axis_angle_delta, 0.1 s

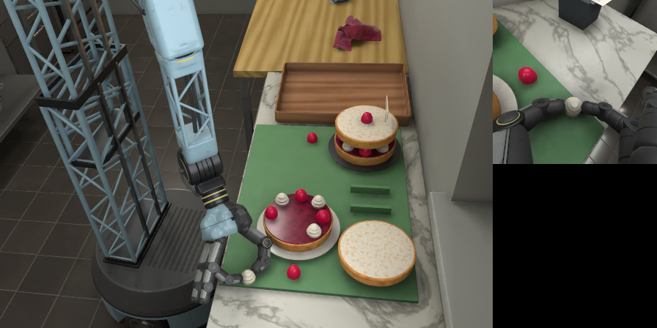R 546 -512 23, 48 -53 -69, -66 -74 11, 25, tips 0 -28 158, 30 119 162, 0 21 160, -30 119 162. Camera 791 -1129 955, -25 70 -67, 96 26 -8

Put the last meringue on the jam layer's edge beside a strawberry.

position: 0.0 0.0 0.5; gripper: 1.1; thumb: 0.0 0.3 -0.1; index: 0.0 -0.8 0.6; middle: 0.0 -0.5 -0.1; ring: 0.0 -0.8 0.6
